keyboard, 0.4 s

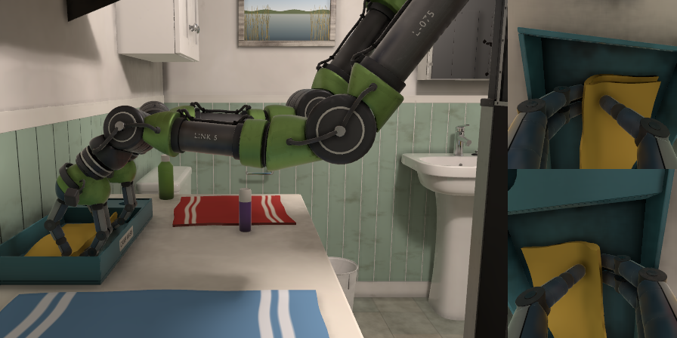R -310 282 993, -16 99 0, 99 16 0, 15, tips 0 -17 146, 12 16 146, -12 16 146. L -309 282 803, -16 99 0, -99 -16 -1, 16, tips 0 17 145, 12 -16 147, -12 -16 147. Base. Camera 318, 0 17 99, 100 0 0

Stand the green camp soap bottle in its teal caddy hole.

R> d1 r37 w5 e5 l1 z20 thumb 0 -11 0 index 0 11 0 middle 0 11 0 L> d10 r43 s6 i1 q3 z14 thumb 0 6 0 index 0 -5 0 middle 0 -6 0
